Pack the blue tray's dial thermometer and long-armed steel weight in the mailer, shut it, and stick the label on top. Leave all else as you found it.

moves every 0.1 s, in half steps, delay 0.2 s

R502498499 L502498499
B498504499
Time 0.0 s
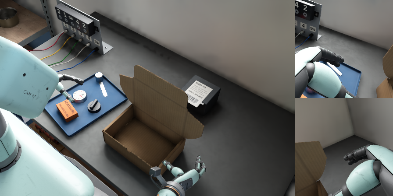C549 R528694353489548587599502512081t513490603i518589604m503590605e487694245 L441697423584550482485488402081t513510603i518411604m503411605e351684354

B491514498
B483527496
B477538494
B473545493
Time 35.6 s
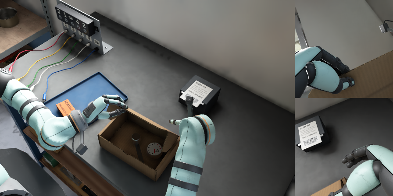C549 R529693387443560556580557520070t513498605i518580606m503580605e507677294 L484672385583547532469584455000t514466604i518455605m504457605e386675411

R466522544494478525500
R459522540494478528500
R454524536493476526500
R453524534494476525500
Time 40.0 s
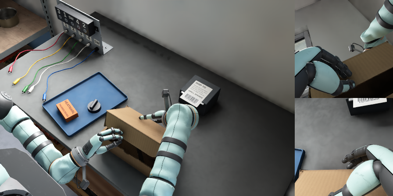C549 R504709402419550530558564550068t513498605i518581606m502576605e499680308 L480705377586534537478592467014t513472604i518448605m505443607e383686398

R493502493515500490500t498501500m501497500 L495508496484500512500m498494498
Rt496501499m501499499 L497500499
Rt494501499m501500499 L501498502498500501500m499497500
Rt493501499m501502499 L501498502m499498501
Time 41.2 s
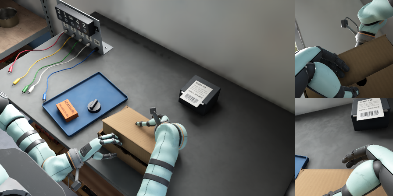C549 R502710400429554545568535565069t516499605i518581606m504580606e490690296 L477713373581554523462578450030t513483604i518439605m503442605e379687399

Rt487499499 L498506501495500503500
R498506497t487498498 Lm499492501
Rt487497498 L502496503m499492501
Rt486496498 Lm499491501
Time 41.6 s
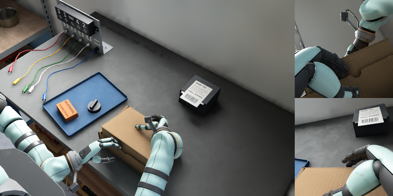C549 R502711399432554549569526567067t515501605i518581606m504580606e488691294 L476715372579558520459574447030t513483604i518439605m504441606e379687398

Rt486495498
Rt486492497i500502499m500503499 L500494500
Rt486491497m500503500 L492488491e501498502
Rt486491497i500502500 L484480482501498502500m500492500e497500499
R496502498505500497500t490494497 L494462487501494509500m500496500
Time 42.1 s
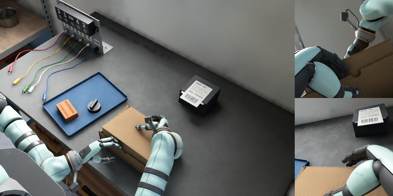C549 R502712399432554549570526567070t512499605i518581605m504581605e487691294 L476715372579558520459574447032t513483604i518439605m503437606e379687398

R496500498507500496500t494497498 L508446502499490517500
R496500498504500495500t497501499 L517444513498488520500m500504499
R498502497502500496500t501502501 L522456517500488519500m500506499
R499500498503500498500t503503501 L524490523500492512500e524494501
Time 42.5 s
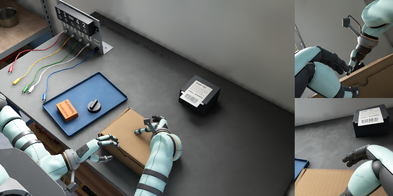C549 R502712399433554551570523568080t503491602i518583606m504583606e486692293 L476707371572565524456570444035t513483604i518439605m503432606e380687398

R499496498t503504502 L521522527m500504500
R502482503t505504502 L510536513
R506466506501498497500t506503501 L497538499
R515464498505494490500 L492534495
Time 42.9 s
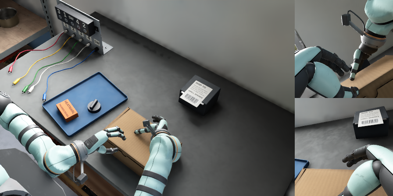C549 R502712399433554551570522568077t506493603i518583606m504583606e487692293 L481707376566570527453567442032t513483604i518439605m503438605e383687398

R525470487512492481500t504501500 L494530494
R533476477515488474500 L497524495e504502495
R535480473515486472500 L498518497e506498499
R535482473515486472500 L499510498
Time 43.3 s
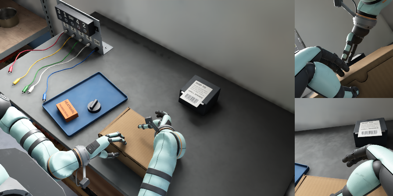C549 R507706398437558551568511572074t512496604i518583606m504583606e491690291 L480715375566569527454567442032t513483604i518439605m503437606e383688396

R536482471517486471500 L497502499m501502499
R536484471517486471500 L498486501
R535482473516486473500 L500466500m500504499
R535482473516486473500 L498440501
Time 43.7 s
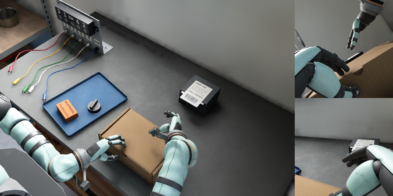C549 R515702392445565553560487579075t513496604i518583606m504583606e495689284 L480717375567569527454567442033t513483604i518439605m504436606e383688396

R534482472517486471500e506498487 L497426499m499500500e502490515
R534480472517486471500 L497450499m500499500
R531484474515488472500 L497480499
R518490484510492482500
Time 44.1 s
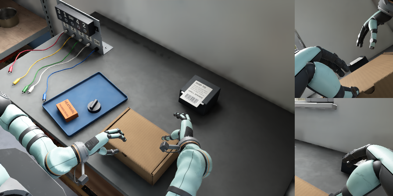C549 R524699386454569556546465582075t513496604i518583606m504583606e497688281 L480704375566570527453567442031t513483604i518439605m503439605e383686398

hold
hold
hold
hold
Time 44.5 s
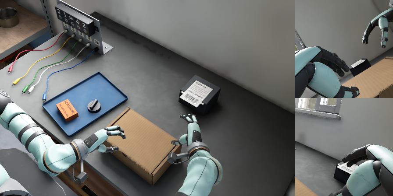C549 R528698383458570558538456581075t513496604i518583606m504583606e497687280 L480704375566570527453567442032t513483604i518439605m504438605e383686398

hold
hold
R496498500
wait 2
R497496499
Re507496496
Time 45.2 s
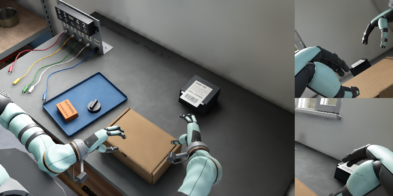C549 R527698384458570558538456581075t513496604i518583606m504583606e497687280 L480704375566570527453567442032t513483604i518439605m504438605e383686398

R497496499e535476476
Re561450462
R499496498e570434461
Re567430472
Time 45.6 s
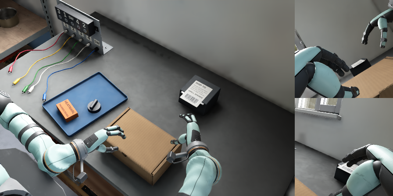C549 R527698384458570558538456581075t513496604i518583606m504583606e504682275 L480704375566570527453567442032t513483604i518439605m504438605e383686398

Re559432482
Re550436493
Re539442499
Re533450503
